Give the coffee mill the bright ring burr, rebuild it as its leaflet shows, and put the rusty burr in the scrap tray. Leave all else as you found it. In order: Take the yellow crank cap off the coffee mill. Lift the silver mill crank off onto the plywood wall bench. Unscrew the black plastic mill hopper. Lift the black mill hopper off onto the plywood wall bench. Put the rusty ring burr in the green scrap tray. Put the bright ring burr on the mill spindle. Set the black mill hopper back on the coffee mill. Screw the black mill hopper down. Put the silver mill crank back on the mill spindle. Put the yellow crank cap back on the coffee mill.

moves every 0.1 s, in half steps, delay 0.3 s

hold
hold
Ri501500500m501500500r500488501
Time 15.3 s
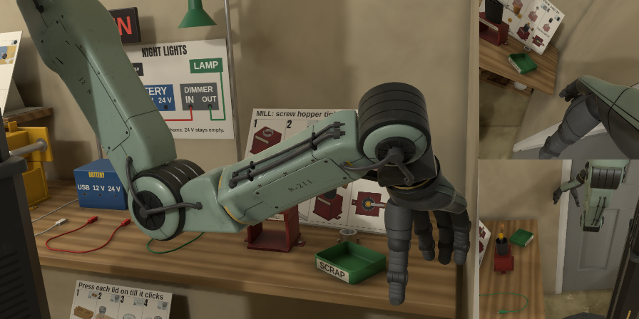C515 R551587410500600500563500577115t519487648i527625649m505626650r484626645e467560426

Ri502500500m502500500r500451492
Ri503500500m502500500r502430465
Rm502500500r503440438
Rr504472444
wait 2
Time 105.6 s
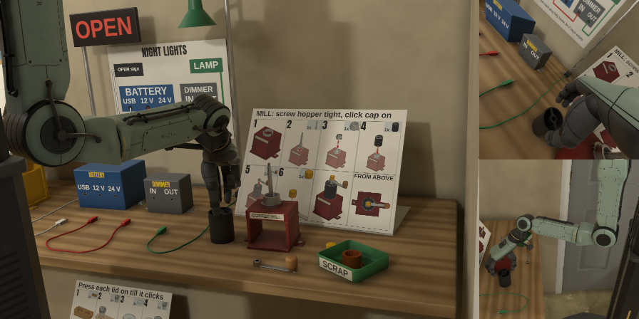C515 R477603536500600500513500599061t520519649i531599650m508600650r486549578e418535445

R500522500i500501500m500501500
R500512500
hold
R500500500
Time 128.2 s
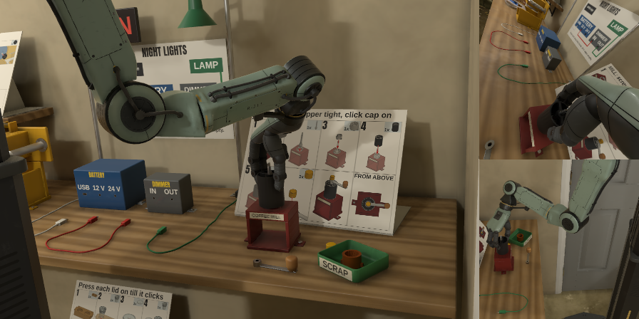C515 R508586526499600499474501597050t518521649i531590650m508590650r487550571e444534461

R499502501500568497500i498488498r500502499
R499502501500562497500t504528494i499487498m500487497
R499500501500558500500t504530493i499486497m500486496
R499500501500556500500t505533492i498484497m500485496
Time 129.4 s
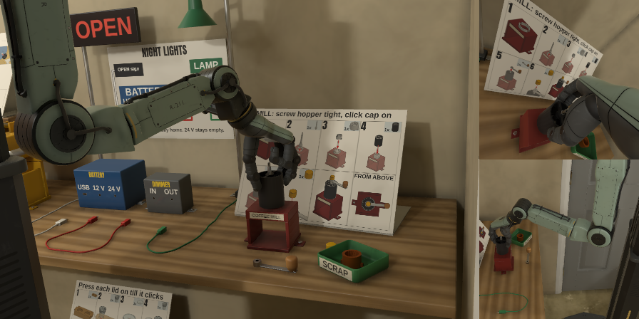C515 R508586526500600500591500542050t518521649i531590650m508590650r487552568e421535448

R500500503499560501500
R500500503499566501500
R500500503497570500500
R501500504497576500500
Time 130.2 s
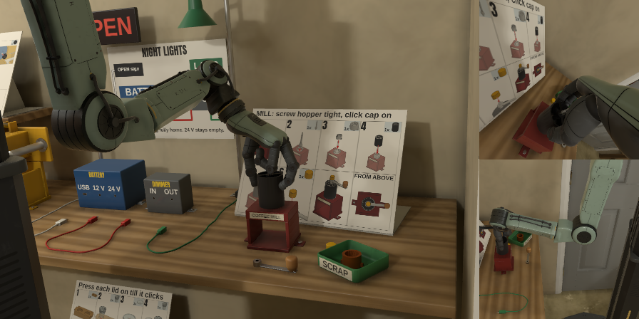C515 R507587526500600501584501445050t519521649i531590650m508590650r487552568e434534466

Rt506531493i498485497m499486496
hold
R501500501500500500500
Rt505529493i498486497m500487496
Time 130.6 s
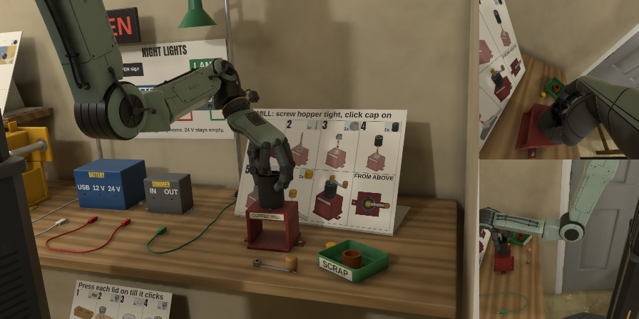C515 R507587526500600500567500426050t519521649i531590650m508590650r487552568e438533473

Rt502513498i499494499m500494499
Rt499500500i501500500m501500500
Rt500499500i500501500m500501500
hold
Rt501500500i500501500m500501500
Rt501499500i500502500m500502500
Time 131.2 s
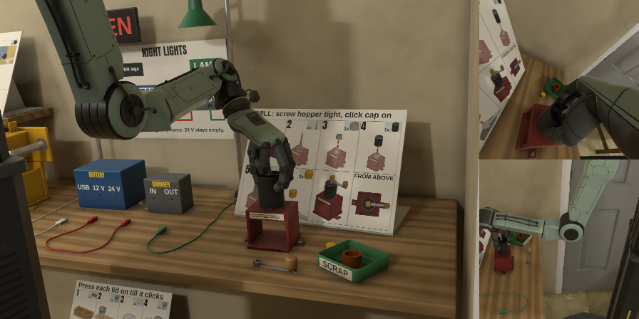C515 R507587526500600500567500426053t519519649i531591650m508591650r487552568e438533473

Rt501495500i500505500m500506500r500499502
Rm501506500r500498506
Rt500498500i500502500m501503500r500499506
Rt500501500m501500500r500499507
R500500500500488500500r500499506
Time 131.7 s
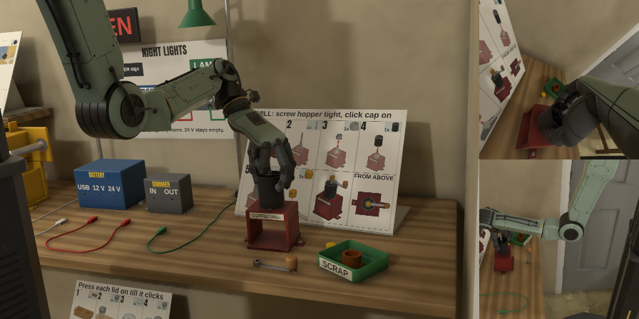C515 R508587526500600500567500426063t519515649i530596650m507597650r487551570e438533473

R500500500500472500500m500499500r500498505
R499500499500450500500t500501500
R499500499501430501500
R499500499501422501500
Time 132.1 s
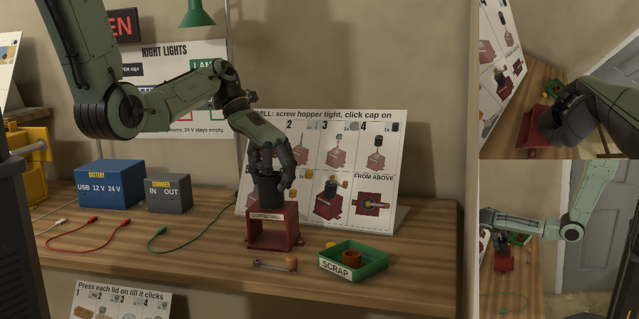C515 R508587526500600500572500431062t520515649i531596650m508597650r487550578e438533472

R500500497501424499500
R501500499501428499500
R500500500501434499500
R499500501503440500500
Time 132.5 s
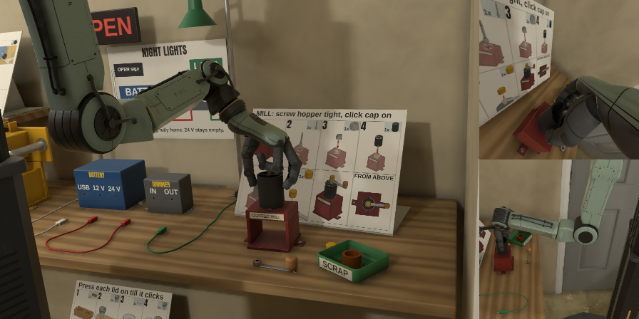C515 R508587526499600499598501482061t520516649i531596650m508597650r487548579e429535457

R500500500503444500500
R500500500501446499500
R499500499501446499500
R500500500503448500500
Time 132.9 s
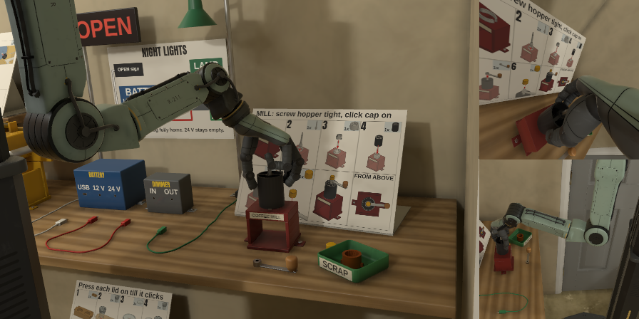C515 R508587526499600499596501529061t520516649i531596650m508597650r487548579e423536450

R500500500503450500500
R501500499501450501500
R501502499501448501500
R500500500500446500500
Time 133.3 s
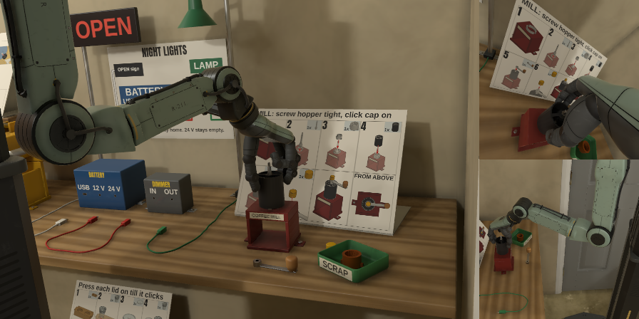C515 R507586526500600500576500565061t520516649i531596650m508597650r487548579e421535449

R500500500500446500500
R500500500501442501500
R500500500501438501500
R501500499499434501500
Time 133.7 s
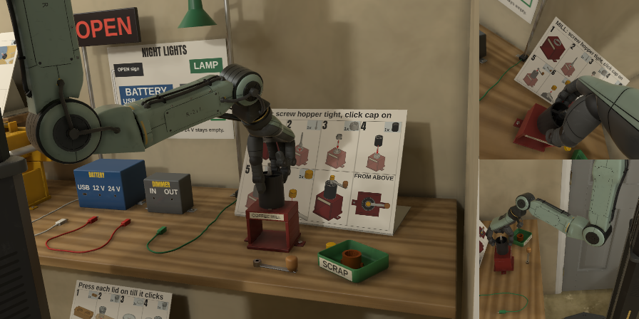C515 R507587526500600500544500590061t520516649i531596650m508597650r487548579e425536452

R501500499499428501500
R501500501499420501500
R501500501499412501500
R500500500499406501500
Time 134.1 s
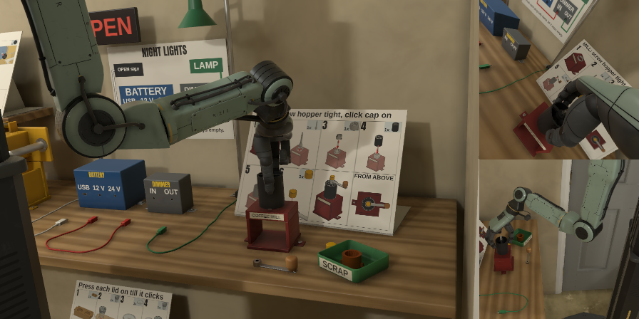C515 R507587526501600500495500600061t520516649i531596650m508597650r487548579e437535458

R500498500499418501500
R500498500497442503500
R499500499497466503500
R499500499499486501500
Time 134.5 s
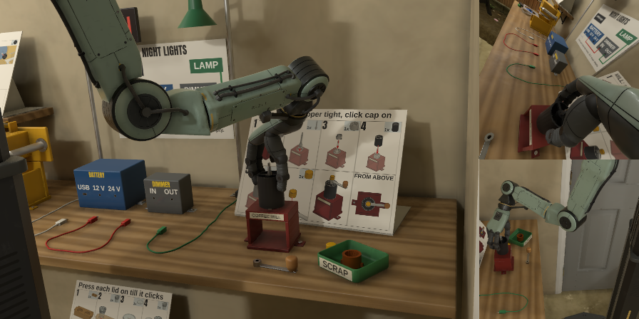C515 R508587526501600501435500576061t520516649i531596650m508597650r487548579e454530467

hold
hold
hold
Rt500503500i500497500m500496500
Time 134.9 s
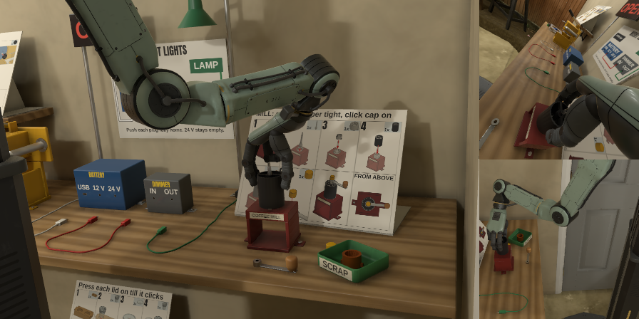C515 R508587526500600500424500565061t520516649i531596650m508597650r487548579e458528470

Rt500507500i500493500m500495500
Rt500505500i500495500m500495500
Rt500499500i500495500m500495500
Ri500500499m500498500
Rt501516498i499492499m500493498r500500499
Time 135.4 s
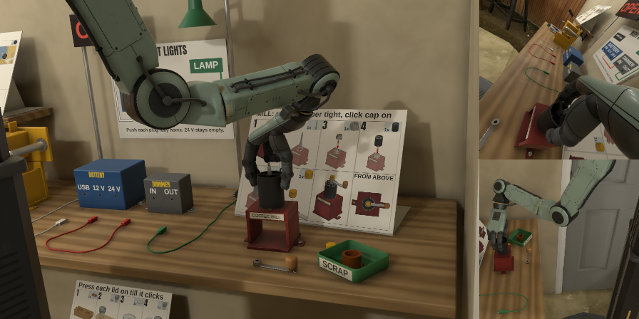C515 R508587526500600500424500565056t520518649i531593650m508593650r487548579e458528470

Rt502533493i499485498m499486496r500500496
Rt504544487i498478495m499480493
R500500500500508500500m499480493r500500496
R500500500500524500500t504543487i498476495m500478493r500500497
R499500501500548500500t504542488i498477495r500500497
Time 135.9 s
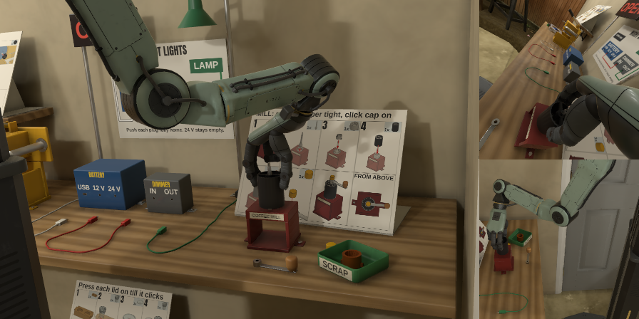C515 R508587526500600500424500565051t519520649i531591650m508590650r487549577e458528470

R499502501500576500500t504539489i498478495m500480494r500501497
R499502499500590500500t503536491i498482496m499482495r500501497
R499502499499588499500t503531493i498484497m499485496r500501497
R497502500499584499500t503526494i498486497m499487496r500501497
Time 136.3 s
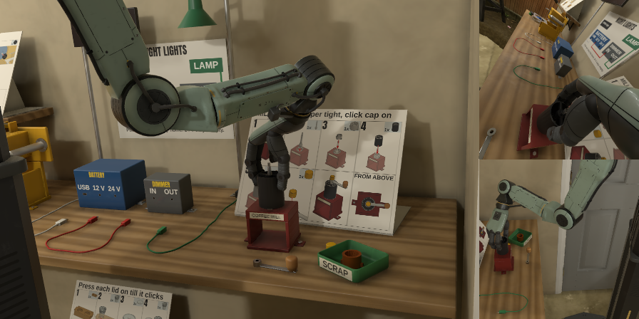C515 R508587526499600499452500588050t519520649i531590650m509589650r487549572e450532464

R497502500501576499500t503524496i498488498m499488497
R497502500501570499500t503523496m500489497r500501498
R497500500500564497500t504526495i499487498m500488497r500502499
R497500500499560499500t504529494i499486497m500487496
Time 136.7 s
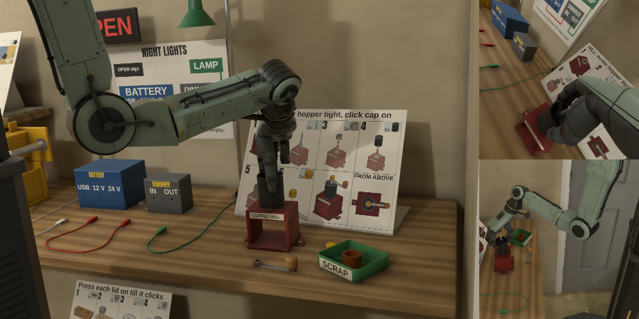C515 R508587526499600500513500599051t518520649i531590650m508589650r487550569e433535456

R499500501499556499500t504531493i499484497m500485496
R499500501499554499500t505532493
R497500500499552499500i498484497
R497500500499552499500
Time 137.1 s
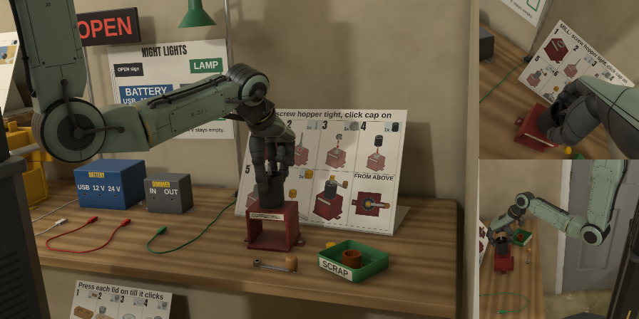C515 R508587526499600500552501585051t518520649i531590650m508590650r487552568e425536452

R499500501499552499500
R499500501499552499500
R499500501500552500500
R499500501500554500500
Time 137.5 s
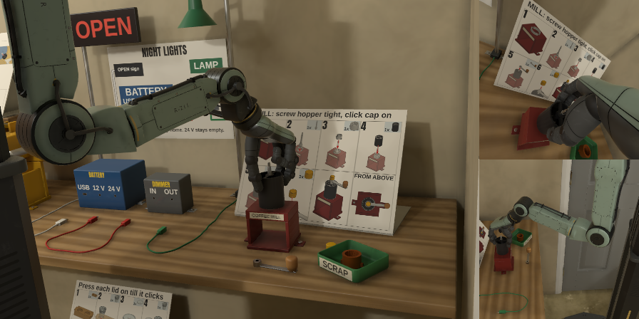C515 R508587526500600500584500554050t519520649i531590650m509589650r487552568e421535448

R499500501497556500500
R498500504497558500500
R498500504497564500500
R500500503500568500500
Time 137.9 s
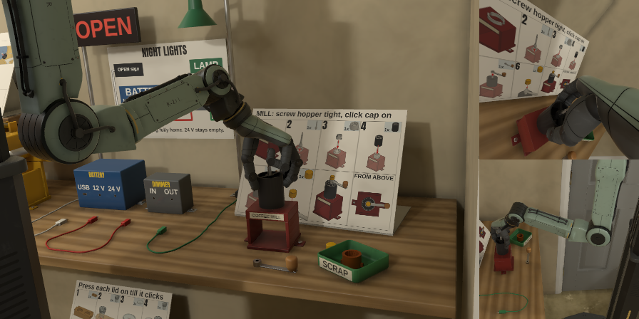C515 R508587526500600500599500516050t519520649i531590650m509589650r487552568e424536450

R500500503499574501500
R500500503499580501500
R500500503497576500500t504530493i498484497m499486496
R500500503497560500500
